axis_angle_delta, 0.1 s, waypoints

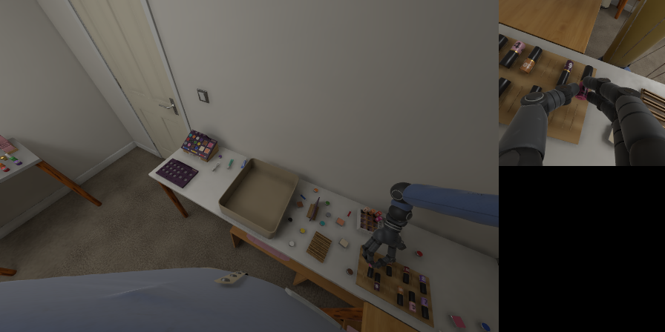R 470 -480 81, -67 8 -74, -5 99 15, 8, tips 0 -16 176, 15 10 176, -15 18 178. Base. Camera 130 16 968, 61 22 -76, 33 -95 -1

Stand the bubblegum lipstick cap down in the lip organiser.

position: 1.9 0.1 1.0; rotation: -0.66 -0.75 -0.10 7.1; gripper: 0.0; thumb: 0.0 0.6 -0.2; index: 0.0 0.0 0.0; middle: 0.0 -1.0 -0.4
base: 0.0 0.0 0.0
